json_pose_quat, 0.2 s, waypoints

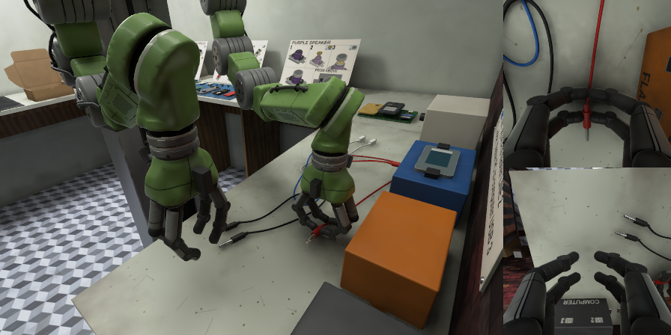R 424 -270 958, 0 0 -100, 0 100 0, 21, tips 18 -19 147, 18 19 147, -18 19 147, -18 -19 147. L 528 -42 861, 0 0 -100, 100 -7 0, 0, tips 18 8 130, 18 -4 131, -18 -11 130, -18 11 129. Base. Camera 695 -443 1244, -57 66 -48, 78 63 -7
{"right": {"position": [0.424, -0.270, 0.958], "rotation": [0.001, 0.000, -1.000, -0.001], "gripper": 0.021, "thumb": [0.018, -0.019, 0.147], "index": [0.018, 0.019, 0.147], "middle": [-0.018, 0.019, 0.147], "ring": [-0.018, -0.019, 0.147]}, "left": {"position": [0.528, -0.042, 0.861], "rotation": [0.000, -0.733, -0.681, 0.001], "gripper": 0.000, "thumb": [0.018, 0.008, 0.130], "index": [0.018, -0.004, 0.131], "middle": [-0.018, -0.011, 0.130], "ring": [-0.018, 0.011, 0.129]}, "base": [0.000, 0.000, 0.000]}

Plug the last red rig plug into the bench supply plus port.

{"right": {"position": [0.423, -0.270, 0.958], "rotation": [0.001, 0.000, -1.000, 0.000], "thumb": [0.018, -0.020, 0.147], "index": [0.018, 0.018, 0.147], "middle": [-0.018, 0.018, 0.147], "ring": [-0.018, -0.018, 0.147]}, "left": {"position": [0.523, 0.051, 0.889], "rotation": [0.000, -0.639, -0.769, 0.000], "thumb": [0.018, -0.009, 0.117], "index": [0.018, 0.023, 0.107], "middle": [-0.018, 0.014, 0.111], "ring": [-0.018, -0.013, 0.111]}}
